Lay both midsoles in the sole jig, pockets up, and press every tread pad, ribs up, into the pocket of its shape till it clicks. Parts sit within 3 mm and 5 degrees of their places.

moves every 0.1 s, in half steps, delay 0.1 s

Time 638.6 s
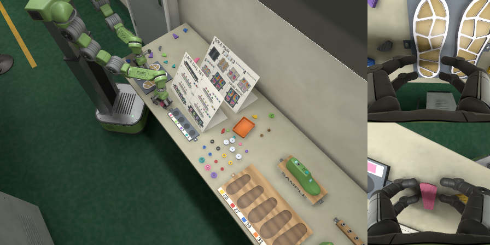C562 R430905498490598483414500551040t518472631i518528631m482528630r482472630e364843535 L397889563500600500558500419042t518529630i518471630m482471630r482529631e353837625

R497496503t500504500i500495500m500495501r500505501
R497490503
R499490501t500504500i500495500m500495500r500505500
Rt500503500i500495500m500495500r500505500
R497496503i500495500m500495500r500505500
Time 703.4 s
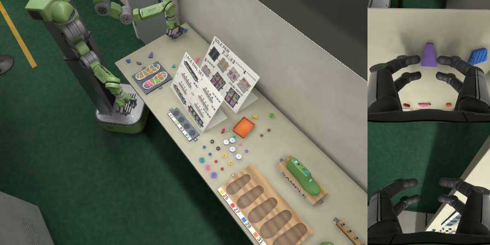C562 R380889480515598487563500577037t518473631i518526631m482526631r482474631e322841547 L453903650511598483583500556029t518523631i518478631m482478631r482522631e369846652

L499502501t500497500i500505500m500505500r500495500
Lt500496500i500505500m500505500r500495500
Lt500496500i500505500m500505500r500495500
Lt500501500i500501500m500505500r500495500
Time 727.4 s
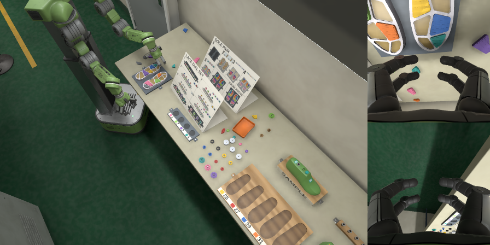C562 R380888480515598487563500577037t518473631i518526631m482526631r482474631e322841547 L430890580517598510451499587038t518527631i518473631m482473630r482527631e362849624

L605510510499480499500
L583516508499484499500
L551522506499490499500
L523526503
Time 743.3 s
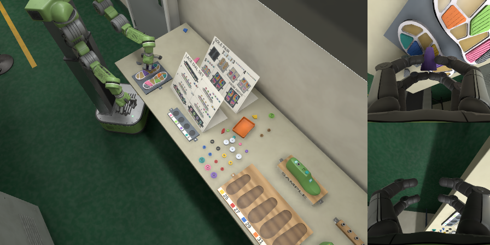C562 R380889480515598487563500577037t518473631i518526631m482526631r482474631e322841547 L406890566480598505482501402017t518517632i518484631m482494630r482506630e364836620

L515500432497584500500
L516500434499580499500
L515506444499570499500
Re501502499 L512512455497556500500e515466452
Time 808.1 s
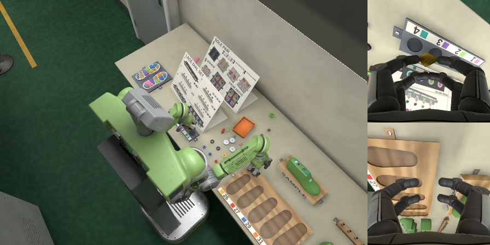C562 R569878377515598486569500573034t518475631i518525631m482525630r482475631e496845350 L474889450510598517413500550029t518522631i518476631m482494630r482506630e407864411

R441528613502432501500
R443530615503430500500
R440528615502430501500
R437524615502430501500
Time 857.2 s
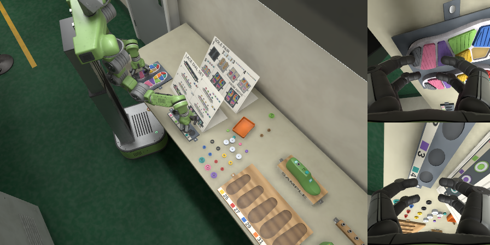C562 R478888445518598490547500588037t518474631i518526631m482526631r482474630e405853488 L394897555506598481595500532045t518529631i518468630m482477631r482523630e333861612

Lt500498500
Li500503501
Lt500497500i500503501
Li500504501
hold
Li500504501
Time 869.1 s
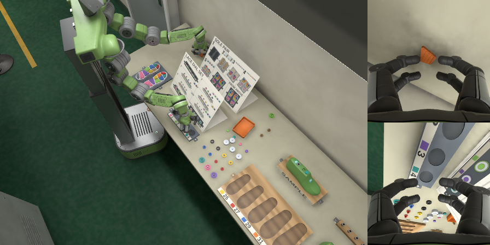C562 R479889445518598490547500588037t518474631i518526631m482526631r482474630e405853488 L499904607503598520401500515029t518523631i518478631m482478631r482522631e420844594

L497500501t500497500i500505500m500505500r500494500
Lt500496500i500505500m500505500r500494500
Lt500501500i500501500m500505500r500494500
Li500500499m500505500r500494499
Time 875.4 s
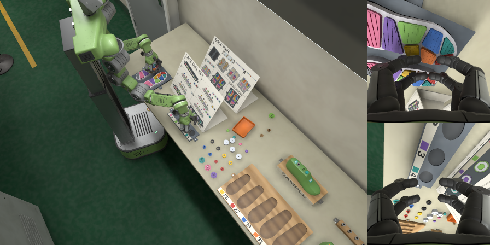C562 R479889445518598490547500588037t518474631i518526631m482526631r482474630e405853488 L418896567515598488561500579028t518522632i518478631m482491631r482508630e341863600

Lt500502499i500495499
Li500499499m500492500
Lt500498500i500503500
Li500503500
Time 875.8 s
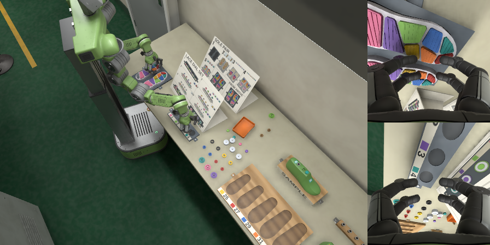C562 R479889445518598490547500588037t518474631i518526631m482526631r482474630e405853488 L418896567515598488561500579038t518526631i518472631m482477631r482524631e342863600

L498498499t500493500i500503500m500504500r500496500
L499498496i500505500m500505500r500495500
L500498494t500496500i500505500m500505500r500495500
L501500496t500498500i500505500m500505500r500495500
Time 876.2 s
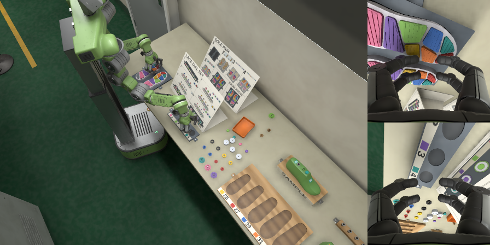C562 R479889445518598490547500588037t518474631i518526631m482526631r482474630e405853488 L418896567515598488561500579028t518520631i518476631m482478631r482522631e342863600

Li500505500m500505500r500495500
L498500499t500498500i500505500m500505500r500495500
Lt500497500i500505500m500505500r500495500
L497500501501500498500t500496500i500505500m500505500r500495500
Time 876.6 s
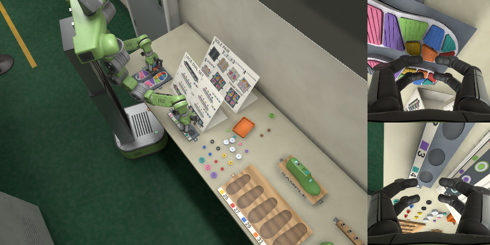C562 R479889445518598490547500588037t518474631i518526631m482526631r482474630e405853488 L419896566515598488561500579020t518518631i518482631m482484631r482516631e342863599

L497502501t500496500i500505500m500505500r500495500
L497508501t500496500i500505500
L497514501t500496500i500504500
L496520501t500500499i500501499
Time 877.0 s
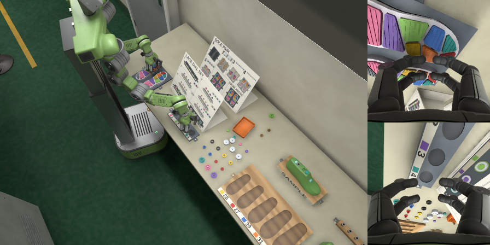C562 R479889445518598490547500588037t518474631i518526631m482526631r482474630e405853488 L419897566516598488561499579009t518513631i518488631m482490631r482511631e342864600

L493530502t500500499i500503499m500504498r500496498
L492538504t500501501
L494540505
hold
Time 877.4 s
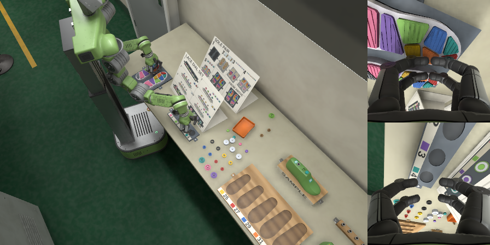C562 R478888445518598490547500588037t518474631i518526631m482526631r482474630e405853488 L418899566517598489561499579002t518511625i518493625m482493629r482507629e342864600

L494536506497500501500
hold
hold
hold
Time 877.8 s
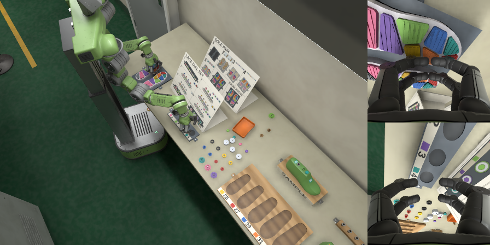C562 R478889445518598490547500588037t518474631i518526631m482526631r482474630e405853488 L418899566516598489561499579002t518511625i518493624m482493629r482507629e342864600

hold
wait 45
L494524505t500502505i500498507m500499501r500501501
L494510505t500511514i500487514m500488509r500512509
L496478505t500523519i500475518m500474514r500526514
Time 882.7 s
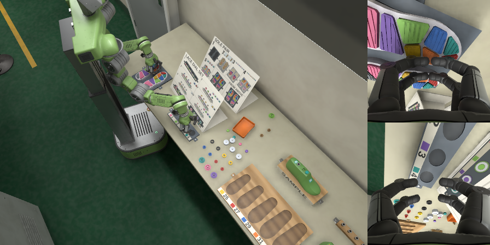C562 R478888445518598490547500588037t518474631i518526631m482526631r482474630e405853488 L418899566516598489561499579001t518511626i518493625m482492630r482508630e342864600

L499446508t500531518i500468517m500467513r500533513
L514422517t500531511i500466511
L529410526t500514502i500482504
L556420543t500503500i500493501
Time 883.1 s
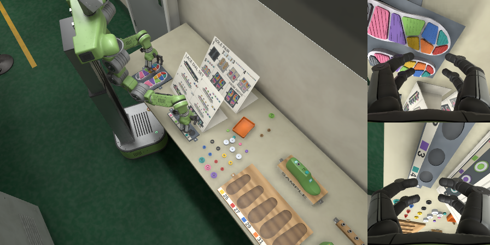C562 R479888445518598490547500588037t518474631i518526631m482526631r482474630e405853488 L420886568516598488561500579068t518543645i518459645m482460645r482540645e344861598

L576442558
L582468566i500501500
L576488564
L558496550
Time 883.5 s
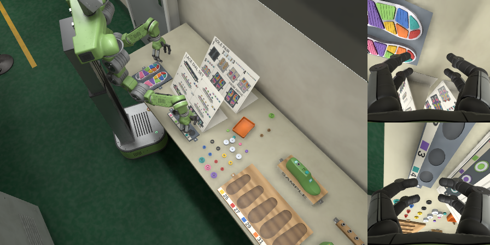C562 R479888445518598490547500588037t518474631i518526631m482526631r482474630e405853488 L438875582515598487561501579070t518543645i518457645m482458645r482543645e361851594

L535498530
L513500512
hold
L497500501
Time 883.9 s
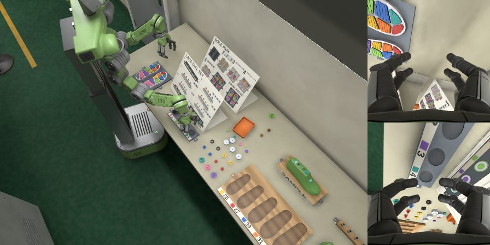C562 R479888445518598490547500588037t518474631i518526631m482526631r482474630e405853488 L443875586516598488561500579070t518543645i518457645m482458645r482543645e365850595

hold
hold
hold
hold
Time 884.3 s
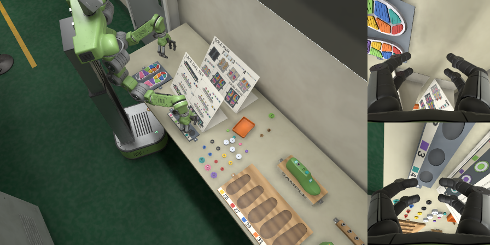C562 R479888445518598490547500588037t518474631i518526631m482526631r482474630e405853488 L443875586516598488561500579070t518543645i518457645m482458645r482543645e365850595

hold
hold
hold
hold
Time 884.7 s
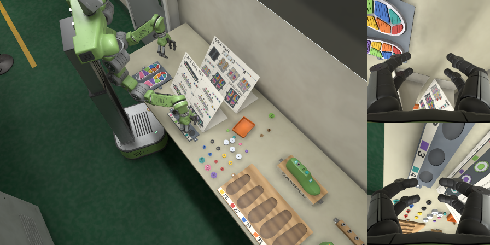C562 R479888445518598490547500588037t518474631i518526631m482526631r482474630e405853488 L443875586516598488561500579070t518543645i518457645m482458645r482543645e365850595

hold
hold
hold
hold
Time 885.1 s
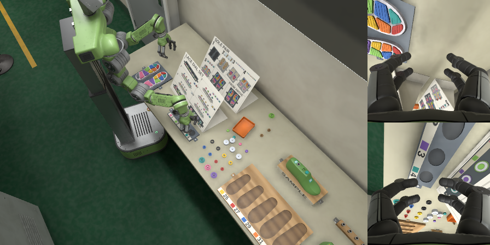C562 R479889445518598490547500588037t518474631i518526631m482526631r482474630e405853488 L443875586516598488561500579070t518543645i518457645m482458645r482543645e365851595

done
